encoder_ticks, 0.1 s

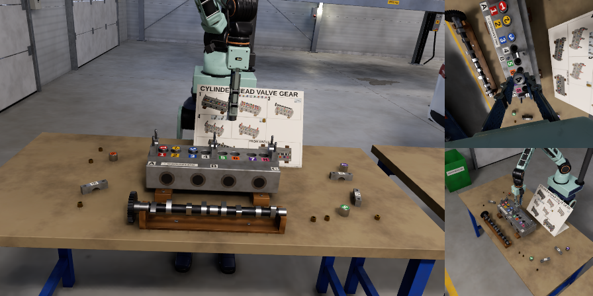R joints 33 41 54 92 -36 66 -61, 554 30 1080, 0 0 -100, -100 0 0, 29. Torso joints 446. Base. Camera 1583 -66 1387, -92 7 -39, 4 100 7
2426,2517,2664,3092,1642,2797,1358,29,446,0,0,2048

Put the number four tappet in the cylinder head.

2483,2526,2655,3104,1630,2780,1307,0,446,0,0,2048
